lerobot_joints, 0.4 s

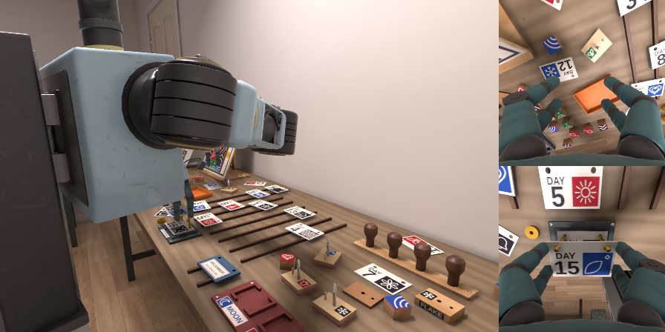R joints 76 -15 -93 95 -103 92 31, 242 158 71, 0 0 -100, -19 -98 0, 85, tips 19 -50 131, 19 51 131, -19 51 131, -19 -51 131. L joints 94 58 -97 75 -87 87 -108, 542 398 128, 0 0 -100, -57 -82 0, 58, tips 19 37 131, 19 -37 131, -19 -37 131, -19 37 131. Torso joints 714. Base. Camera -128 -549 357, 66 72 -22, 73 -68 -4
{"right_j1.pos": 76.3, "right_j2.pos": -15.0, "right_j3.pos": -93.1, "right_j4.pos": 95.3, "right_j5.pos": -103.1, "right_j6.pos": 91.7, "right_j7.pos": 31.4, "right_grip.pos": 76, "right_thumb_x.pos": 18.5, "right_thumb_y.pos": -50.3, "right_thumb_z.pos": 131.2, "right_index_x.pos": 18.6, "right_index_y.pos": 51.2, "right_index_z.pos": 131.2, "right_middle_x.pos": -18.6, "right_middle_y.pos": 51.0, "right_middle_z.pos": 131.2, "right_ring_x.pos": -18.6, "right_ring_y.pos": -50.6, "right_ring_z.pos": 131.1, "left_j1.pos": 94.3, "left_j2.pos": 58.0, "left_j3.pos": -96.7, "left_j4.pos": 74.5, "left_j5.pos": -87.2, "left_j6.pos": 87.4, "left_j7.pos": -108.4, "left_grip.pos": 52, "left_thumb_x.pos": 18.6, "left_thumb_y.pos": 37.1, "left_thumb_z.pos": 131.1, "left_index_x.pos": 18.6, "left_index_y.pos": -37.0, "left_index_z.pos": 130.8, "left_middle_x.pos": -18.6, "left_middle_y.pos": -37.0, "left_middle_z.pos": 130.8, "left_ring_x.pos": -18.6, "left_ring_y.pos": 37.0, "left_ring_z.pos": 131.2, "t1.pos": 713.6, "forward.pos": 0.0, "left.pos": 0.0, "turn_left.pos": 0.0}

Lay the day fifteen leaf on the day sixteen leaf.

{"right_j1.pos": 74.4, "right_j2.pos": -14.9, "right_j3.pos": -96.2, "right_j4.pos": 94.0, "right_j5.pos": -105.1, "right_j6.pos": 89.0, "right_j7.pos": 30.9, "right_grip.pos": 63, "right_thumb_x.pos": 18.5, "right_thumb_y.pos": -43.3, "right_thumb_z.pos": 131.9, "right_index_x.pos": 18.6, "right_index_y.pos": 39.9, "right_index_z.pos": 132.2, "right_middle_x.pos": -18.6, "right_middle_y.pos": 40.7, "right_middle_z.pos": 132.0, "right_ring_x.pos": -18.6, "right_ring_y.pos": -40.0, "right_ring_z.pos": 132.0, "left_j1.pos": 94.2, "left_j2.pos": 58.0, "left_j3.pos": -96.7, "left_j4.pos": 74.5, "left_j5.pos": -87.2, "left_j6.pos": 87.4, "left_j7.pos": -108.4, "left_grip.pos": 52, "left_thumb_x.pos": 18.6, "left_thumb_y.pos": 37.3, "left_thumb_z.pos": 131.2, "left_index_x.pos": 18.6, "left_index_y.pos": -37.4, "left_index_z.pos": 130.8, "left_middle_x.pos": -18.6, "left_middle_y.pos": -37.4, "left_middle_z.pos": 130.8, "left_ring_x.pos": -18.6, "left_ring_y.pos": 37.4, "left_ring_z.pos": 130.8, "t1.pos": 713.6, "forward.pos": -0.1, "left.pos": 0.2, "turn_left.pos": 0.0}
